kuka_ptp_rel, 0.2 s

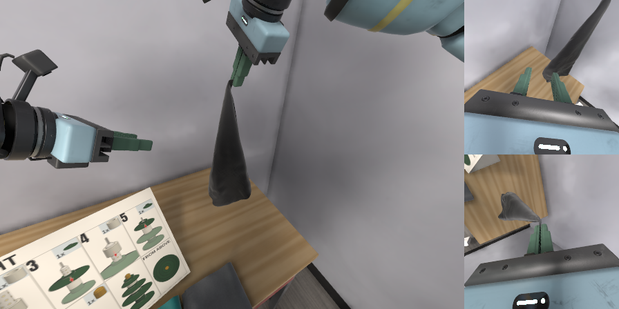R joints 146 22 -84 81 -80 87 -51, 544 -57 1330, 49 22 -84, 77 35 54, 2. L joints 131 63 -79 133 -102 59 46, 463 155 1230, 69 -49 -53, -58 -81 -1, 40. Torso joints 452. Base. Head -6 34. Camera 175 -8 1385, 82 -8 -57, -10 -100 0

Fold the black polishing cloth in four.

R: PTP_REL {A1 -5.42, A2 -1.41, A3 3.11, A4 -2.96, A5 -2.73, A6 1.97, A7 -1.58}
R: GRIP(0.4)
L: PTP_REL {A1 -11.53, A2 -2.25, A3 9.63, A4 -2.44, A5 -0.19, A6 4.31, A7 -2.80}
SET_torso({t1 19.1})
